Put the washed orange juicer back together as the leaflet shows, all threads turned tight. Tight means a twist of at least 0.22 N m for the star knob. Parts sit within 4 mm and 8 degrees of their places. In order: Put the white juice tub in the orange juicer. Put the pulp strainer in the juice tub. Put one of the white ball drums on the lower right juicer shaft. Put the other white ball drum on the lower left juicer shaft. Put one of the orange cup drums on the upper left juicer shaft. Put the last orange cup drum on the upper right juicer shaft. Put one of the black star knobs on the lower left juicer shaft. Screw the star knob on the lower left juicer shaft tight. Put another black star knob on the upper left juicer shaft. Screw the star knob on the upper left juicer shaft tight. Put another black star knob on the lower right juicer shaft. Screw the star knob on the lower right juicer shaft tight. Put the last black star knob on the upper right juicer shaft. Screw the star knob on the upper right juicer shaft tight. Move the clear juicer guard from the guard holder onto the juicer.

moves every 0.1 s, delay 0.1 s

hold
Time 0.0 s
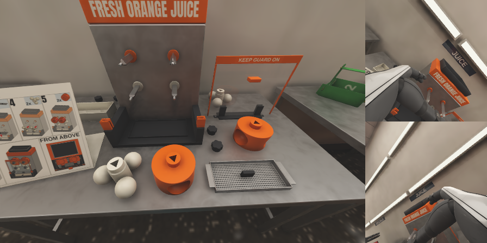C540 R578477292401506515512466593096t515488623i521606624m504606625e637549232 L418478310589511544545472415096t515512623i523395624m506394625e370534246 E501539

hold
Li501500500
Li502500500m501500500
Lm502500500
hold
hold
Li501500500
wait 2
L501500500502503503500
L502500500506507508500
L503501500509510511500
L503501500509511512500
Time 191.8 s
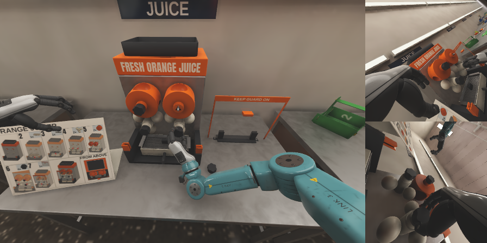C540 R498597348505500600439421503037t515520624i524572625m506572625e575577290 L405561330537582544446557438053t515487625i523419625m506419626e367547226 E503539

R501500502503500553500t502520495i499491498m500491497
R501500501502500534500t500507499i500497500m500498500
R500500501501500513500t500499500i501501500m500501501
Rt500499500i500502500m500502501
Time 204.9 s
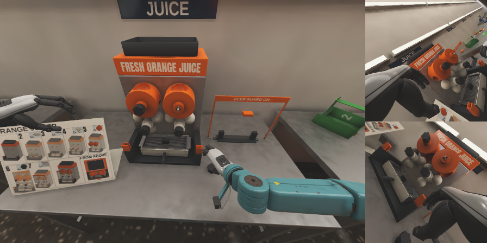C540 R533616324497590543464459584055t515512624i524582625m507582625e614572269 L405562330537582544446557438053t515487625i523419625m506419626e367547225 E503539

R515518509482495496500
R511518512482494497500
R508520515482494498500
R504519516483494499500
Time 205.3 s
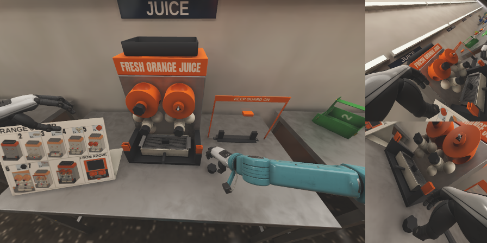C540 R539624327499598518455484588055t515512624i524582625m507582625e617564271 L405561329537582544446557438053t515487625i523419625m506419626e367547225 E503539

R501517515486495499500
R500510510491497499500
R499504504496499500500
hold
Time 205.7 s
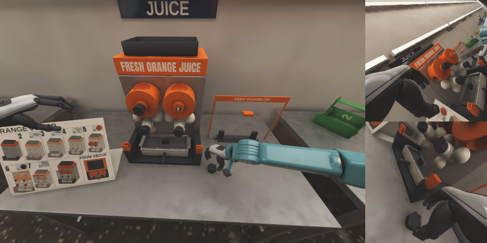C540 R540630332500600500449500586055t515512624i524582625m507582625e613560277 L405561329537582544446557438053t515487625i523419625m506419626e367547225 E503539

hold
hold
R501510500
R501520499e496508501
R500524499
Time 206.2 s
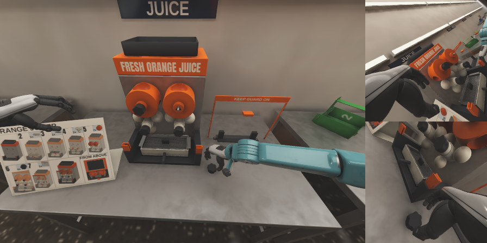C540 R540631332500600500449500586055t515512624i524582625m507582625e613560277 L405561329537582544446557438053t515487625i523419625m506419626e367547225 E503539

R500520500t500503500i500497500m500497500
R500513499t500505500i500495500m500495500
R500506500m500495500
Rt500504500i500495501m500495500
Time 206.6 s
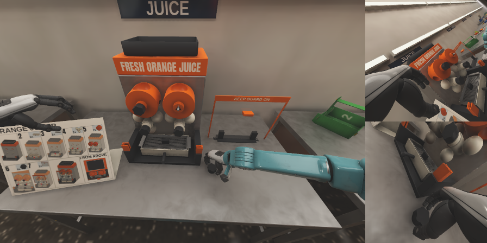C540 R540640332500600500449500586051t515514624i524580625m507580626e611564277 L405561329537582544446557438053t515487625i523419625m506419626e367547225 E503539

Rt500504500i500495500m500495500
Rt500504500i500496500
Rt501505499m500497499
Rt501513498i499495499m499494498
